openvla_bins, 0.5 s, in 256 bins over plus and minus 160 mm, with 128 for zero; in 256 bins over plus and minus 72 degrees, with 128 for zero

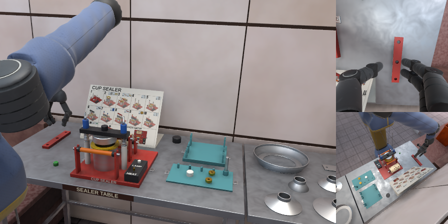R -560 49 1483, -5 95 31, -97 -11 20, 46, tips 0 -35 177, 15 33 178, -15 34 178. Base. Camera 659, 4 -95 -32

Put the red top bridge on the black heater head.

112 167 158 128 128 127 77 128 128 128 128 128 128 128 128 128 128 128 128
